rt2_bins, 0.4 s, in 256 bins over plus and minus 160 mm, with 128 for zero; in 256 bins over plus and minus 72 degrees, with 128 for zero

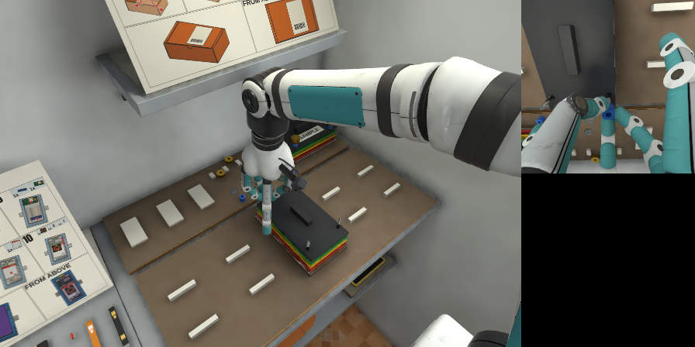R 545 25 130, 0 0 -100, 84 55 0, 11, tips 0 -11 146, 90 -29 145, 8 11 147, -9 12 146, -89 -29 145. Base. Camera 186 309 648, 57 -42 -70, -60 -80 -1

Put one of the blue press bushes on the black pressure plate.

0 129 128 123 128 128 128 255 128 128 128 128 128 128 128 128 128 128 128 128 128 128 128 128 128 128
